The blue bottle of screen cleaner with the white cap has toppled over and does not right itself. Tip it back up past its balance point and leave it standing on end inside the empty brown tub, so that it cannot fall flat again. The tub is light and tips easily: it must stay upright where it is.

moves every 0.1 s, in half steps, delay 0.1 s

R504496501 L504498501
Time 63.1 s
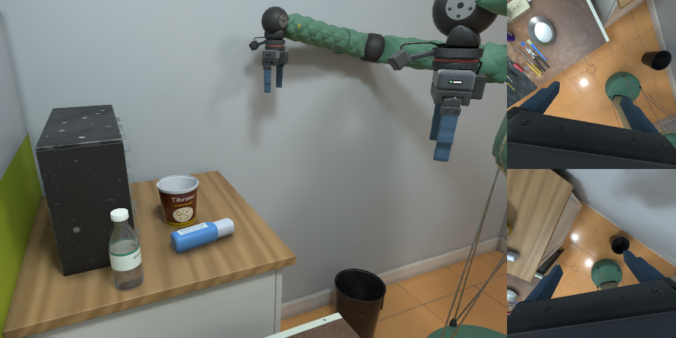C521 R514545563500600500537500593110e618512632 L574543393500600500537500593110e679461326

L500512500499498502500
L492534498499496502500
L481562495499492504500
L473588493498488506500
L466602495500486508500
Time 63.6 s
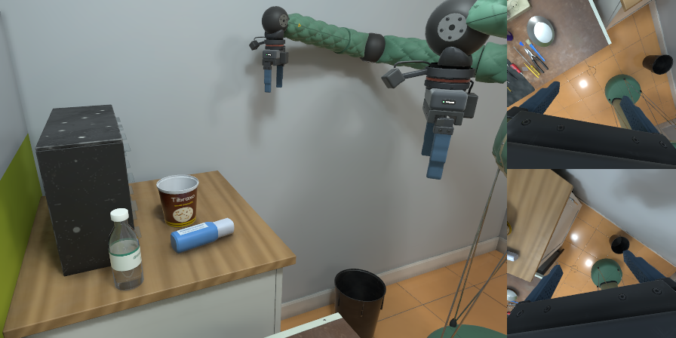C521 R514545563500600500537500593110e618512632 L570555392498600499532501595110e673464325

R503498503 L461606498499484510500
L456602501499482512500
L451598505499480512500
L443592512499478512500
R504496501 L435584520498476514500
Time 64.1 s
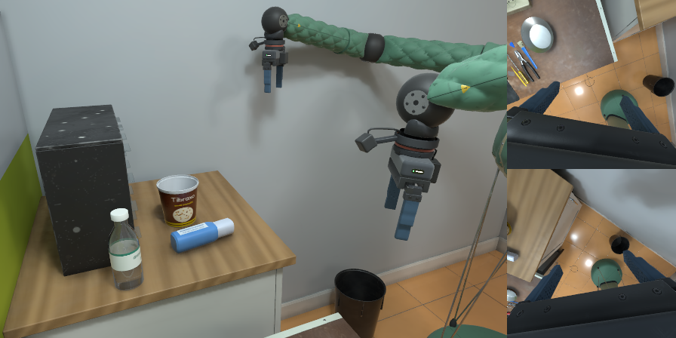C521 R514545563500600500537500593110e618512632 L557582393489599498516504599110e656476323

L425574532498474516500
L418558542497472518500
L414542549497472518500
L419522553498474516500
L425508554498478514500
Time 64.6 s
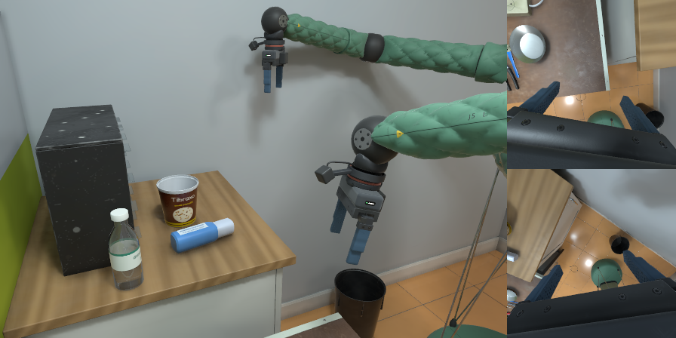C521 R513545563500600500537500593110e618512632 L538597402479597493494506600110e638499321

L429502557498480514500
L431498558499480512500
L430496560499480512500
L428494561499480512500
L424494567497482512500
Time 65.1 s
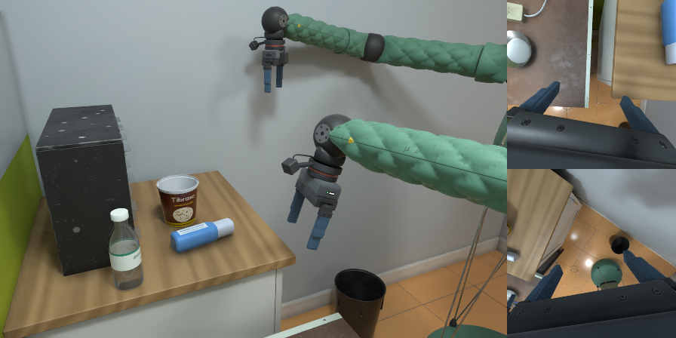C521 R514545563500600500537500593110e619512632 L520598416471595488475505597110e622540327

L420492574497482512500
L417492579497480512500
L416494581499480512500
L416496581499482512500
L419502578497484512500
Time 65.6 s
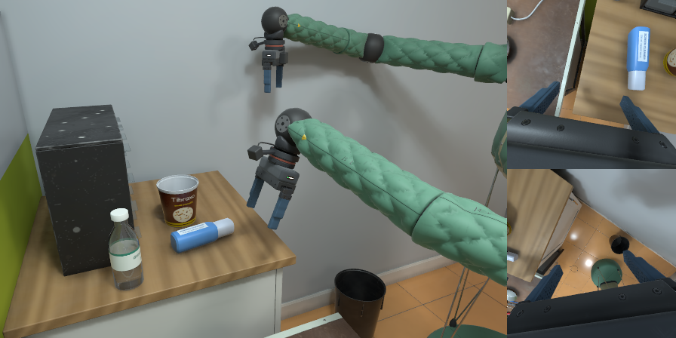C521 R513545564500600500537500593110e619512632 L496598437465592481457503590110e598575355

L424504575497484512500
L430506566499486510500
L442506555500490508500
L455504544498492506500
L471502530498496506500e470506550
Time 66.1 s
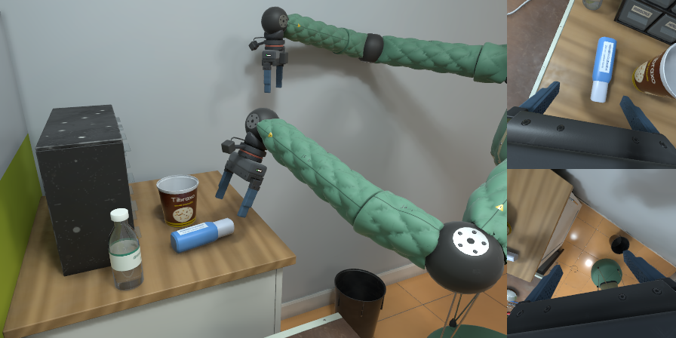C521 R513545563500600500537500593110e619512632 L480601452462589476448501585110e586582374

L488498515499498504500
hold
hold
hold
hold
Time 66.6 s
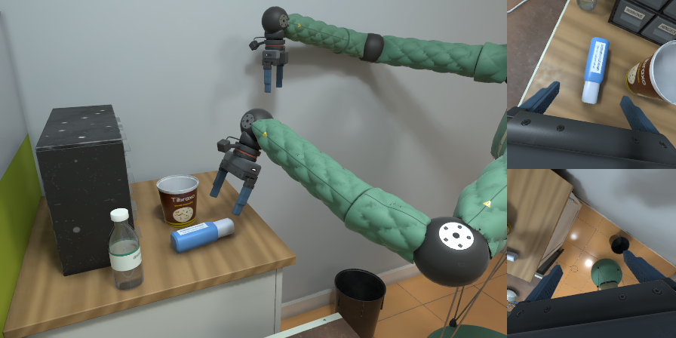C521 R514545563500600500537500593110e619512632 L477601455461588474446500584110e583583379

L501496502
L504492501
hold
hold
hold
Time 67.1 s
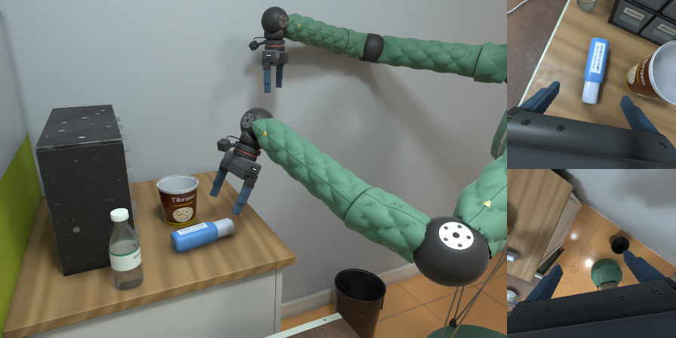C521 R514545563500600500537500593110e619512632 L477601455461588474446500584110e583583379

hold
L498516501497500505500
L492536500492498512500
L488558499490498516500
L486564496491498516489
L491562495493498511500
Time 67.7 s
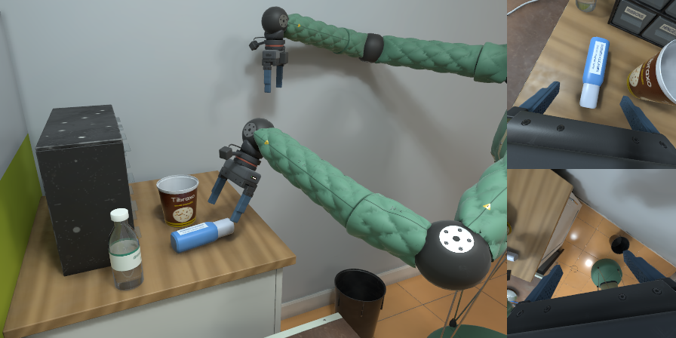C521 R514545563500600500537500593110e619512632 L475610455454583470445500584110e585587379

L495550497497498505473
L499536498e498514514
L500524500
L502510501
hold
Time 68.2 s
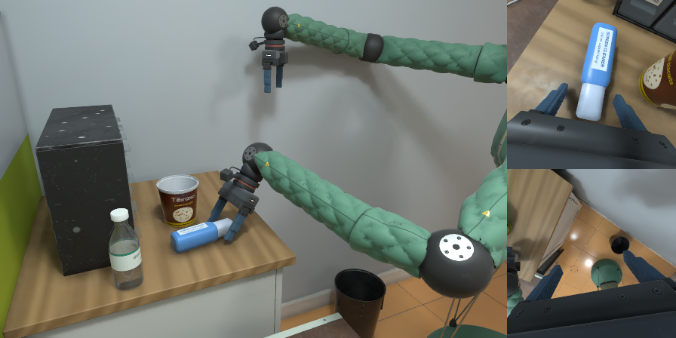C521 R514545563500600500537500593110e619512632 L473621454451581467444500583083e587589380

hold
L502496501499500502460
L502496501499500502460
L502496501500500500460
L502496501500500500460
L504496501500500500460
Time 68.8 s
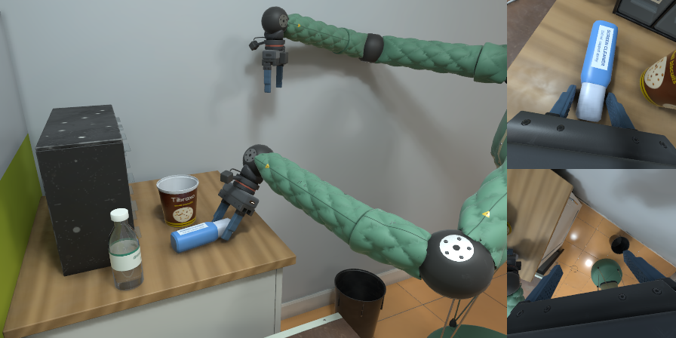C521 R514545563500600500537500593110e619512632 L473621454451581467444500583043e587589380

L504496501500500500460
L504496501500500500462
hold
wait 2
L502470501502498501500
L501442502506496500500
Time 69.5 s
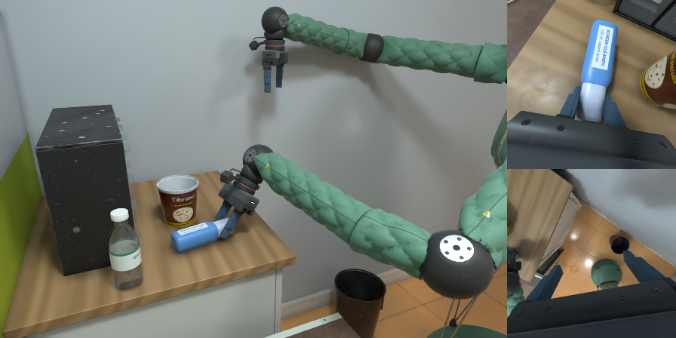C521 R514545563500600500537500593110e619512632 L473620454451581467444500583038e587589379

L501420504517488498500
L500418506525480499500e482492522
L500418508532474498500e480494528
L497426510532474498500e482498530
L495432511532476498500
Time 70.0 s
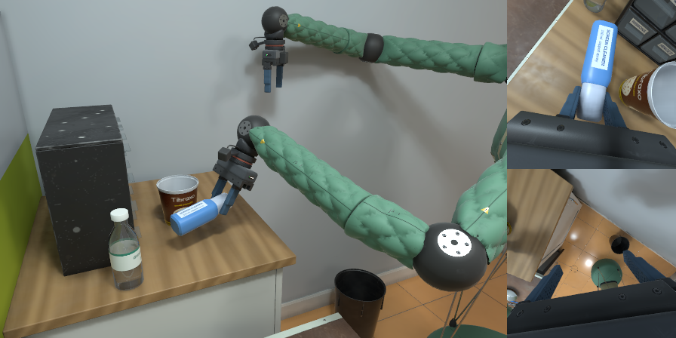C521 R514545563500600500537500593110e619512632 L473601455458588479430483570038e584587382

L493434511530476498500
L494436513530476498500
L494436515531476500500
L490438514531474500500
L488440513532474498500
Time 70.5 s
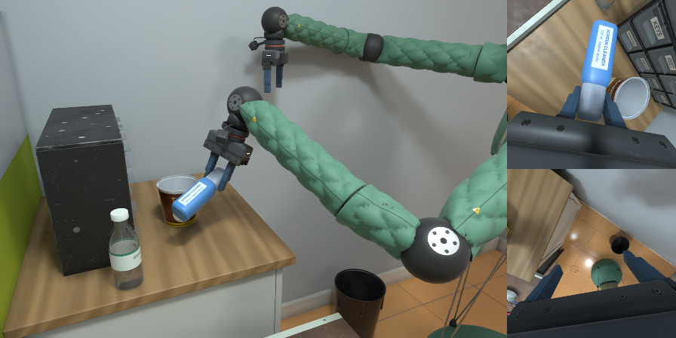C521 R514545563500600500537500593110e619512632 L470586458463593496417469546038e580588389

L488444515530476498500
L488446515530476498500e479500540
L485450517529476500500
L483450516531476500500
L484454521531476500500
